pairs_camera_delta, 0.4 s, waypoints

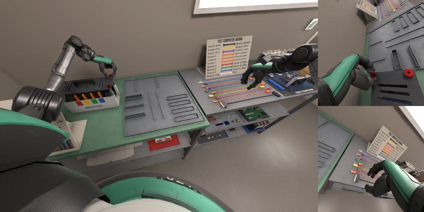R 436 -106 523, 1 65 76, 2 -76 65, 28, tips 15 25 124, 24 68 125, 7 68 125, -10 40 66, -21 39 60. L -308 -199 676, -1 64 77, -81 44 -38, 19, tips 15 -28 124, 24 -61 125, 6 -63 125, -9 -40 61, -21 -40 55. Base. Head 17 49. Camera 571, -1 -64 -77

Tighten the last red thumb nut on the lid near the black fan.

R: position x=+0 y=+0 z=-1 rotation rx=+0.1 ry=+0.0 rz=+0.0 thumb thumb_x=+0 thumb_y=+0 thumb_z=+0 index index_x=+0 index_y=-1 index_z=+0 middle middle_x=+0 middle_y=+0 middle_z=+0 ring ring_x=+0 ring_y=+0 ring_z=+0 little little_x=+0 little_y=+0 little_z=+0 | L: position x=+0 y=-1 z=-2 rotation rx=+0.4 ry=-29.6 rz=-35.8 grip=+5 thumb thumb_x=+0 thumb_y=+1 thumb_z=+0 index index_x=+0 index_y=-5 index_z=+0 middle middle_x=+1 middle_y=-3 middle_z=+0 ring ring_x=-1 ring_y=+0 ring_z=+3 little little_x=+0 little_y=+1 little_z=+4 | base forward=+0 left=+0 turn_left=+0.0 | head pan=+0.0 tilt=-0.1
